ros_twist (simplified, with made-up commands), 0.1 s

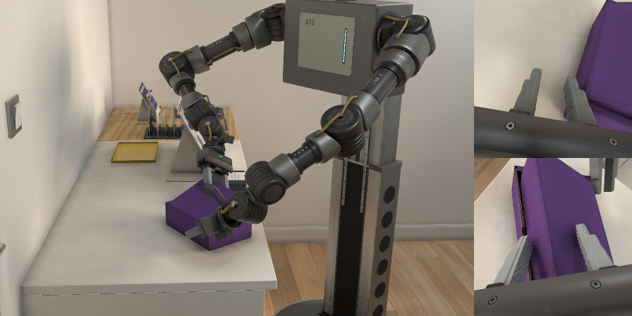R 490 -65 105, 41 63 -66, 86 -4 51, 57. L 649 43 62, 15 -82 -56, -98 -18 0, 30. Base. Camera 1521 1223 745, -62 -72 -31, -76 65 1

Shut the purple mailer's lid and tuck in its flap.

right_twist: {linear: {x: -0.050, y: 0.022, z: 0.003}, angular: {x: 0.03, y: 0.70, z: 0.09}}
right_gripper: {position: 0.064}
left_twist: {linear: {x: 0.000, y: 0.000, z: 0.000}, angular: {x: 0.00, y: 0.00, z: 0.00}}
left_gripper: {position: 0.030}
cmd_vel: {linear: {x: 0.000, y: 0.000}, angular: {z: 0.00}}
